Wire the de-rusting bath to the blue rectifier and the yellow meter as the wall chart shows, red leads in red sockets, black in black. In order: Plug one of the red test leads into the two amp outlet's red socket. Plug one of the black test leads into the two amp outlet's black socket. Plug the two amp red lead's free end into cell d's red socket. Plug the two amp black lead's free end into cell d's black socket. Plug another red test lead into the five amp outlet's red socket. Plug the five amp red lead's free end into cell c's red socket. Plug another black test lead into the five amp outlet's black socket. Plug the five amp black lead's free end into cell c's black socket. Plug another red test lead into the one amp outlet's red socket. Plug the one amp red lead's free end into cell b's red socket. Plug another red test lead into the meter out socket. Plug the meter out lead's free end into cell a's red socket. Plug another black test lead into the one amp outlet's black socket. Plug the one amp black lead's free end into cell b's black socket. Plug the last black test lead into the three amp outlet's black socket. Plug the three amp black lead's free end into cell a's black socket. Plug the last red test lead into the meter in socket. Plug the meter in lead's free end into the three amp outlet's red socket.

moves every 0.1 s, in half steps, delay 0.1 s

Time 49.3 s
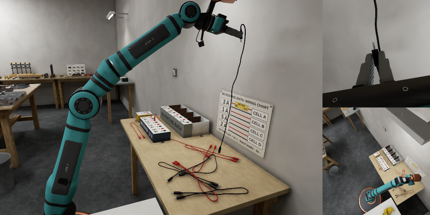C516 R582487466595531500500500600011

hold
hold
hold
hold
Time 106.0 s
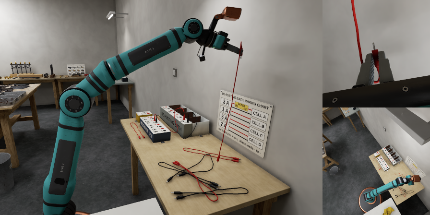C516 R584507469593536501500497600010

R434592608505502516500
R434592611503504515500
R434592611503504515500
R434590611503502512500
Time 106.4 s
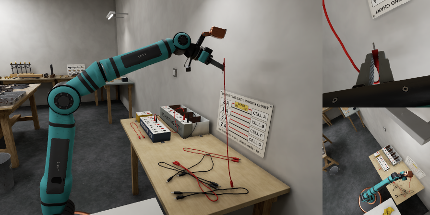C516 R571527491588547500503494600010

R435590609501502511500
R434590608500502510500
R435590609
R435590609499500507500
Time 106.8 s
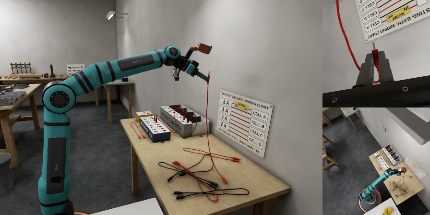C516 R560542509586551499505494600010

R437590611
R437588608499500504500
R437588608498500503500
R437588608496500502500
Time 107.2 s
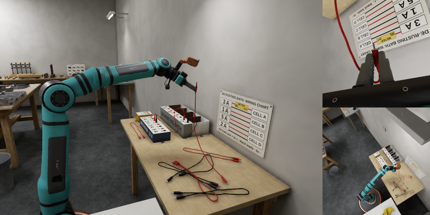C516 R547561533584553498506495600010

R437588608497500500500
R435588607497500498500
R432588601498498496500
R427588598498498496500
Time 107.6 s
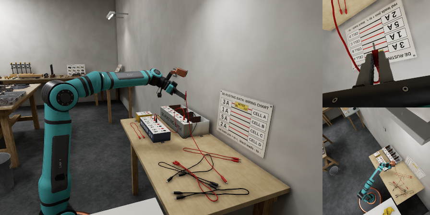C516 R535579553585552496506498600010

R419588591498496493500
R413590587498496493500
R406590576498494493500
R403590566498494493500
